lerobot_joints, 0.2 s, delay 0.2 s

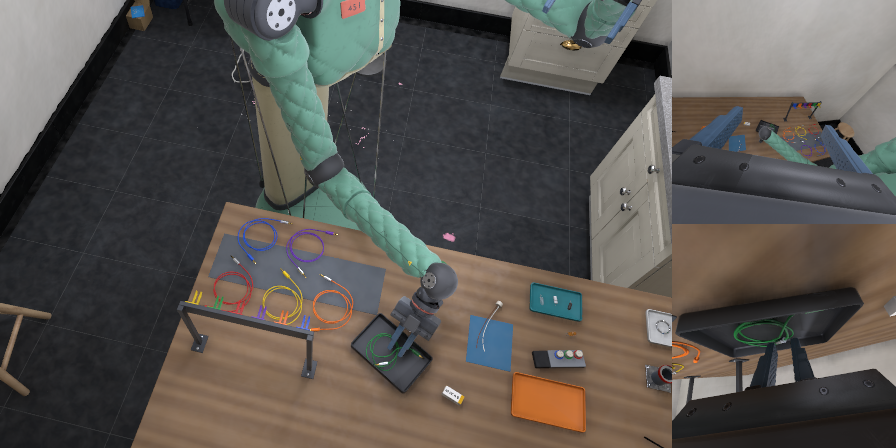R joints 12 -8 7 97 -51 -89 63, 735 -382 42, 15 -69 -71, 98 21 0, 20. L joints 63 33 -23 125 -85 78 6, 618 59 735, 19 -89 -40, -97 -23 4, 110. Torso joints 846. Camera 892 -812 1358, -34 37 -87, 67 74 4
{"right_j1.pos": 11.6, "right_j2.pos": -8.0, "right_j3.pos": 7.4, "right_j4.pos": 97.3, "right_j5.pos": -51.0, "right_j6.pos": -88.5, "right_j7.pos": 63.3, "right_grip.pos": 18, "left_j1.pos": 62.8, "left_j2.pos": 32.6, "left_j3.pos": -22.9, "left_j4.pos": 125.4, "left_j5.pos": -85.5, "left_j6.pos": 78.4, "left_j7.pos": 5.7, "left_grip.pos": 100, "t1.pos": 845.9}

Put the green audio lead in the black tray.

{"right_j1.pos": 12.6, "right_j2.pos": -7.0, "right_j3.pos": 2.5, "right_j4.pos": 103.1, "right_j5.pos": -51.2, "right_j6.pos": -96.8, "right_j7.pos": 61.0, "right_grip.pos": 18, "left_j1.pos": 62.8, "left_j2.pos": 32.6, "left_j3.pos": -22.9, "left_j4.pos": 125.4, "left_j5.pos": -85.5, "left_j6.pos": 78.4, "left_j7.pos": 5.7, "left_grip.pos": 100, "t1.pos": 846.2}
